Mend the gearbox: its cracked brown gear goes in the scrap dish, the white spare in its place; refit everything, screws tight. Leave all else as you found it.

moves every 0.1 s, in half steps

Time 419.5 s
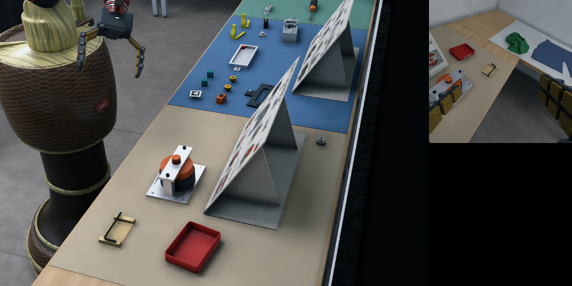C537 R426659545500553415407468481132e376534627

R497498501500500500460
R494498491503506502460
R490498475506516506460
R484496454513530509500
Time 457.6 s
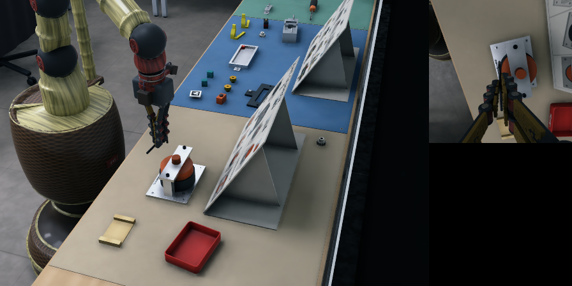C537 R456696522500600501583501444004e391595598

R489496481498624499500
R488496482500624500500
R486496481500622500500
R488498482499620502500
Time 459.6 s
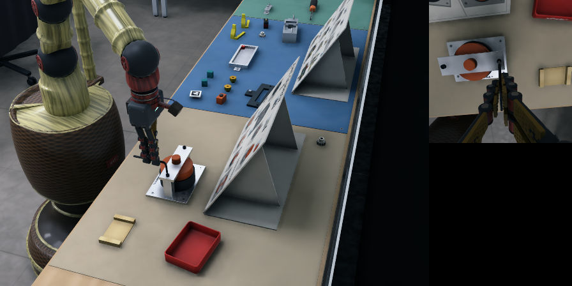C537 R454700507500600500465500406004e394600589

R501506503
R499506502500498500500
R497504501500492500500
R497500498500484500500
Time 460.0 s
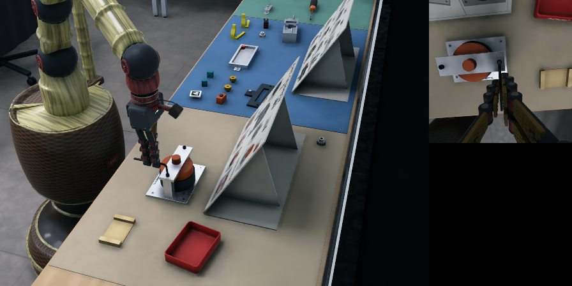C537 R454702507501600500467500405004e394600588

R496498495500474500500
R497498491500464500500
R497496486500450500500
R498496484500444500500
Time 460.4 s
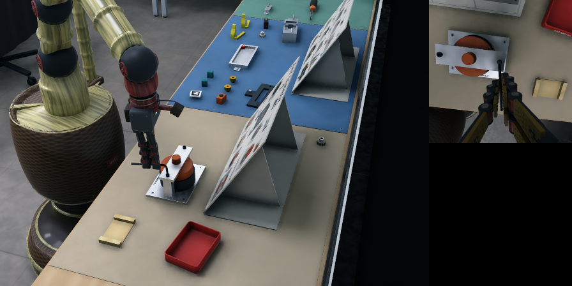C537 R454702505501600500492500400004e394601587

R498496489499460502500
R498496496497484501500
hold
hold
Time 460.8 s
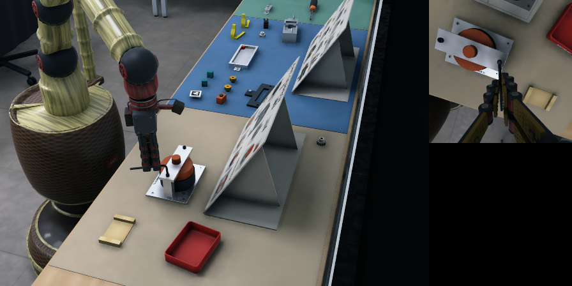C537 R454702503501600500510500401004e395601586

R498498499500488500500
R499502494500476500500
R501502491500464500500
R503500488499458502500
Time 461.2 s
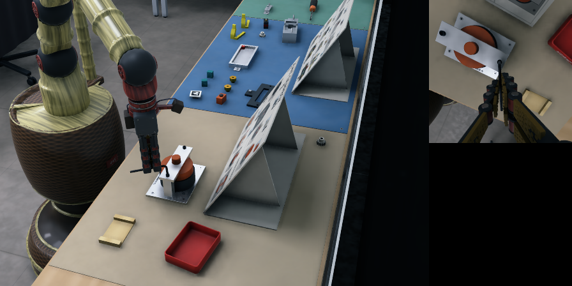C537 R454702502501600500525500403004e395602585

R503498488499454502500
R505500489499454502500
R505500489497454501500
R508498488497452501500
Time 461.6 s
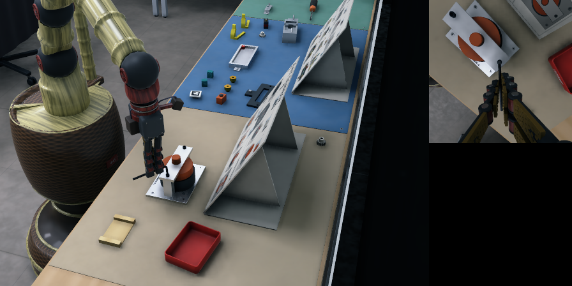C537 R455702499501600501555500416004e397604582

R509498489497452501500
R509498489499452502500
R510500492498454499500
R510500492498454499500
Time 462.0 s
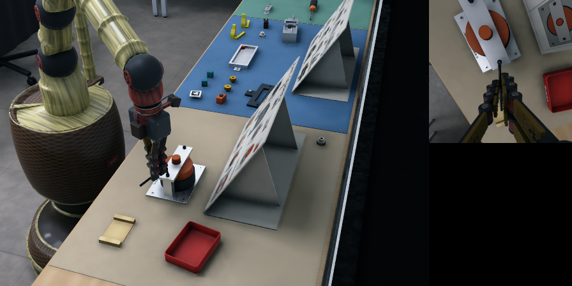C537 R457702497501600501580500440004e398606580

R512498493497454501500
R512498496497456501500
R508498498497470501500
hold
